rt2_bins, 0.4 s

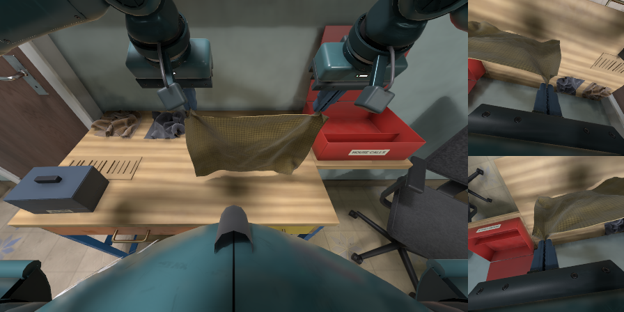R 412 -180 1100, 42 0 -91, -1 100 -1, 2. L 412 89 1104, 43 0 -90, -1 100 0, 2. Base. Head 0 49. Camera 108 0 1287, 66 0 -75, 0 -100 0

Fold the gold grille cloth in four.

0 94 127 126 128 128 128 255 94 128 125 128 128 128 255 128 128 128 128 128
